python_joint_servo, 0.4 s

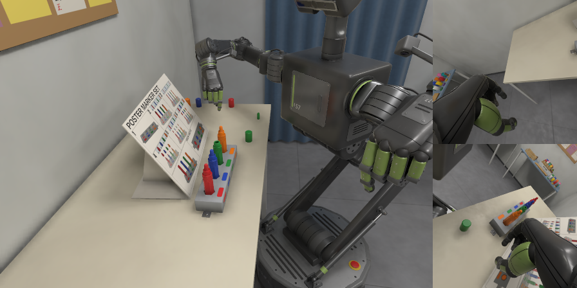R joints 93 97 -74 130 125 -75 -38, 281 -285 144, 1 0 -100, 29 96 0, 13, tips 15 27 124, 16 67 125, 7 43 74, -10 40 66, -21 39 60. L joints 131 88 -80 109 98 -102 17, 339 430 301, 0 0 -100, -100 9 0, 27, tips 15 -17 125, 15 -75 125, 6 -44 74, -10 -41 66, -21 -39 59. Torso joints 279. Base. Camera 700 627 599, -34 -78 -53, -89 44 -8
right.servo_j([1.616, 1.685, -1.291, 2.274, 2.174, -1.301, -0.668])
right.gripper.move(0.013)
right.move_thumb(0.015, 0.027, 0.124)
right.move_index(0.016, 0.067, 0.125)
right.move_middle(0.007, 0.043, 0.074)
right.move_ring(-0.010, 0.040, 0.066)
right.move_little(-0.021, 0.039, 0.060)
left.servo_j([2.282, 1.544, -1.397, 1.895, 1.704, -1.782, 0.305])
left.gripper.move(0.027)
left.move_thumb(0.015, -0.017, 0.125)
left.move_index(0.015, -0.075, 0.125)
left.move_middle(0.006, -0.044, 0.074)
left.move_ring(-0.010, -0.041, 0.066)
left.move_little(-0.021, -0.039, 0.059)
torso.move(0.279)
base.move(0.000, 0.000, 0.000)

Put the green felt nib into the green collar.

right.servo_j([1.646, 1.790, -1.361, 2.225, 2.239, -1.408, -0.913])
right.move_index(0.015, 0.066, 0.125)
right.move_little(-0.021, 0.039, 0.059)
left.servo_j([2.285, 1.538, -1.394, 1.888, 1.704, -1.788, 0.305])
left.move_index(0.015, -0.076, 0.125)
left.move_ring(-0.010, -0.041, 0.065)
torso.move(0.277)
